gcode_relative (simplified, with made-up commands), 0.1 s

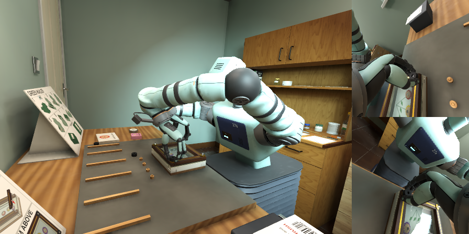R 411 -45 896, 0 1 -100, -95 32 0, 15, tips 13 26 104, 20 54 105, 6 53 106. L 523 119 896, 0 0 -100, 64 -77 0, 15, tips 14 -26 104, 20 -53 105, 5 -53 105. Base. Camera 749 594 1131, -43 -88 -19, -90 43 5

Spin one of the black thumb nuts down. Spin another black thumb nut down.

T1 G91 G1 X0.0 Y0.0 Z0.0 A0.0 B0.0 C-11.4 S0.4
T2 G91 G1 X0.1 Y-0.3 Z0.3 A0.2 B0.0 C-11.6 S0.3
